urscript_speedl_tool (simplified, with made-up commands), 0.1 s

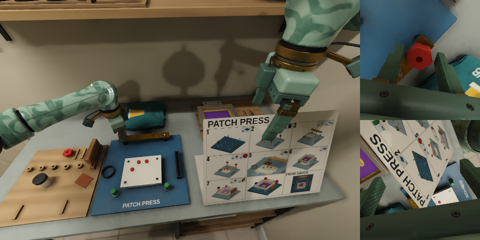R 192 226 243, 0 100 0, -19 0 -98, 110. L -247 475 390, -1 100 0, -54 0 84, 45. Base. Camera 551, 0 71 71, 100 0 0

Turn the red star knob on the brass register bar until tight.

right: speedl(in_tool([0.000, 0.000, 0.000, 0.00, 0.00, 0.00]), a=5)
right: rq_move(0)
left: speedl(in_tool([0.002, -0.002, -0.004, 0.02, 0.02, -1.89]), a=5)
left: rq_move(150)
set_base([0.000, 0.000, 0.00])
